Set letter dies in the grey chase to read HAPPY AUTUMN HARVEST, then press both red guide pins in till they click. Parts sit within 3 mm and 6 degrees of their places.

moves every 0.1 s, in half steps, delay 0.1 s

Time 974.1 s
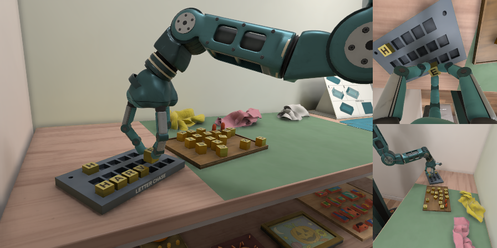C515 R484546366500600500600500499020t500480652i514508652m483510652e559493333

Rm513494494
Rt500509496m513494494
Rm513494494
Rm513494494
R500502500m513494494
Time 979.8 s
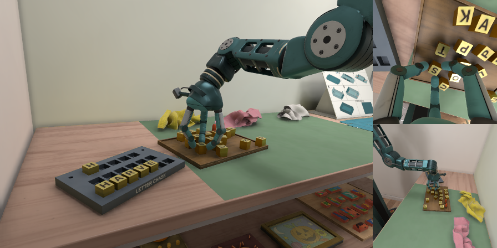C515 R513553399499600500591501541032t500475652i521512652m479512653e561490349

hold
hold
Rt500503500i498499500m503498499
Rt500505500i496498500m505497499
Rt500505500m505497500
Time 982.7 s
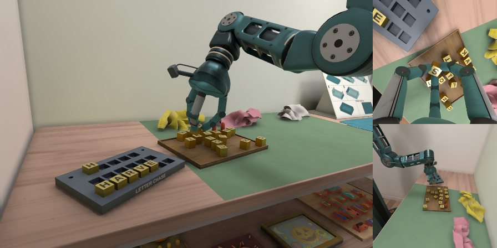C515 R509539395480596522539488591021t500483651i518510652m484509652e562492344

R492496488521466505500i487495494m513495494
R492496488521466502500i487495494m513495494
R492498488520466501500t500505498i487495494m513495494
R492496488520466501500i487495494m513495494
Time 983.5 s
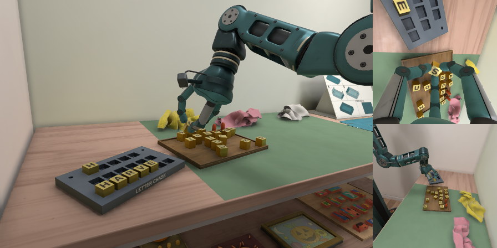C515 R505538391462585536495459591021t500483652i518510652m484510652e566494336

R489498488522466494500i487495494m513496494
R489498488522468494500i487496494m513496494
R489498488520468493500i487496494m513496494
R491498487519468491500i487496494m513496494
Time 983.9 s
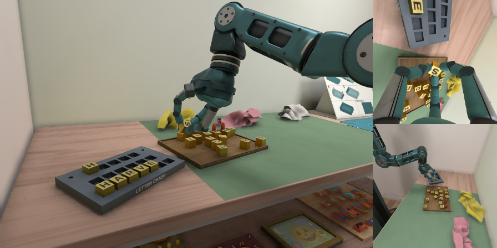C515 R503537388457581539473447580021t500483652i518510652m484510652e567494333

R491498487518466490500i487496494m513496494
R489500488519466488500i487496494m513496494
R489500488518466487500i487496494m513496494
R489500488518468487500i487496494m513496494
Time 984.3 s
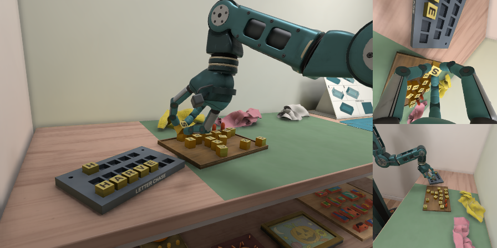C515 R500537385453579539450440563021t500483652i518510652m484510652e567494331

R489500488518468487500i487496494m513496494
R488500487518466487500i487496494m513496494
R489500488518466487500t500504498i487496494m513496494
R489500488518468487500i487496494m513496494
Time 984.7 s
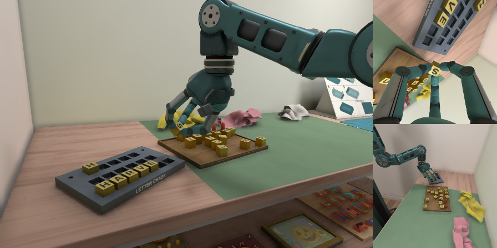C515 R498537383452579537432439541021t500483652i518510652m484510652e566494330

R489500488516468485500i487496494m513496494
R489500488514468485500i487496494m513496494
R489500488511466482500i487496494m513496494
R489500488512468481500i487496494m513496494
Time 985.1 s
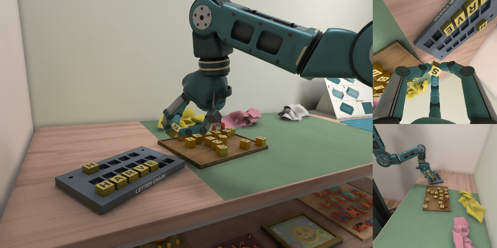C515 R496537380452580535419444517021t500483651i518510652m484510652e565494330

R488500489512468481500i487496494m513496494
R489502488509466481500i487496494m514496494
R489502488508466479500i487496495m514496494
R491502490507468481500i487496495m514496494
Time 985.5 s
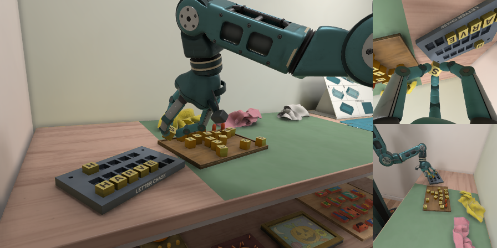C515 R494538378456585529411456492021t500483651i518510652m484509652e562494330

R489504491505468479500i487496495m514496494
R489504491504468478500i486496494m514496494
R489502491503468476500i486496494m514496494
R489504491500468476500t500504499i486496494m514496494
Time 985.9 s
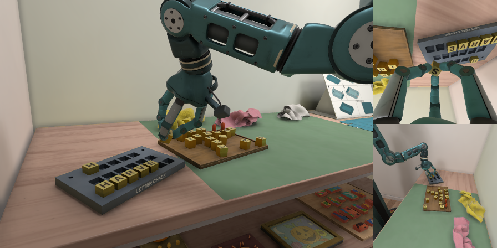C515 R492539376463590523409471470021t500483651i518510652m484509652e557493331

R489504491498468477500i486496494m514496494
R490506492498468477500i486496494m514496494
R492506494497468476500i486496494m514497494
R490506492496468477500i486496494m514497494
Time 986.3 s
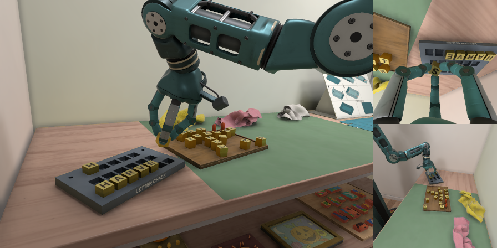C515 R490540374475596515415486449021t500483652i518510652m484509652e551491332

R492508494494468478500i486496494m514497494
R493508495494468478500i486496494m514497494
R493508495494470478500i486496494m514497494
R493510495494470481500i486496494m514497494
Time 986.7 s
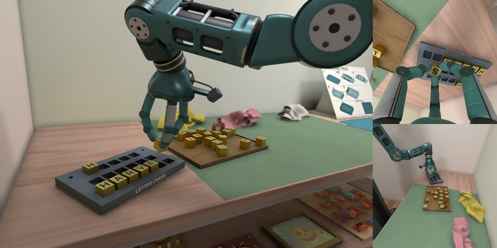C515 R489542372488599506427496431021t500483652i518510652m484509652e545489334

R494512497494474484500i486496494m514497494
R497512497494480487500i486496494m514497494
R497510500495488491500i486496494m514497494
R500510500497494497500i486496494m514497494
